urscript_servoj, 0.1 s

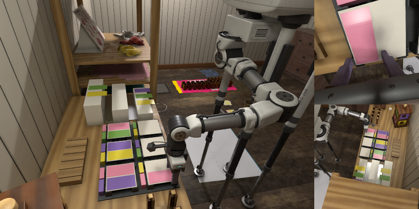R joints -97 83 98 101 -81 -82 -5, 590 367 46, 1 0 -100, 1 -100 0, 62. Torso joints 666. Base. Camera 753 798 659, -18 -82 -55, -98 19 4
servoj([-1.6999, 1.4516, 1.7180, 1.7571, -1.4223, -1.4383, -0.0875])
rq_move(112)
set_torso([0.666])
set_base([0.000, 0.000, 0.0000])

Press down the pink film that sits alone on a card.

servoj([-1.7002, 1.4542, 1.7145, 1.7625, -1.4248, -1.4419, -0.0922])
set_base([0.000, 0.000, -0.0001])
